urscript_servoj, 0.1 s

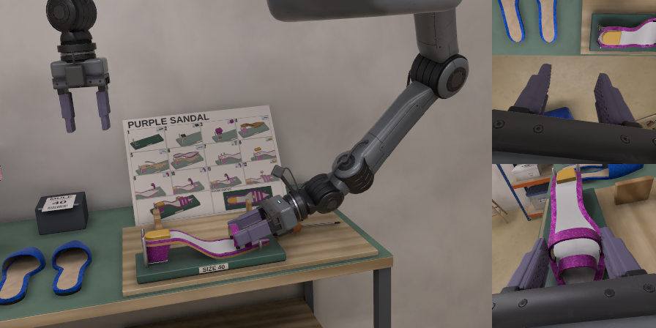R joints 6 37 -70 83 12 20 -154, 354 -53 68, 54 79 -28, 82 -57 0, 65. L joints 104 30 -117 96 -69 9 -70, 509 175 334, 1 -1 -100, -71 -71 0, 56. Torso joints 664. Base. Camera -415 716 504, 67 -70 -25, -74 -67 -7
servoj([0.0992, 0.6536, -1.2144, 1.4419, 0.2011, 0.3420, -2.6812]) # right
rq_move(79) # right
servoj([1.8083, 0.5247, -2.0380, 1.6818, -1.1969, 0.1621, -1.2171]) # left
rq_move(103) # left
set_torso([0.664])
set_base([0.000, 0.000, 0.0000])

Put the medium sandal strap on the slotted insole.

servoj([0.1018, 0.6543, -1.2139, 1.4432, 0.1902, 0.3310, -2.6703]) # right
rq_move(87) # right
set_base([0.000, 0.000, 0.0001])
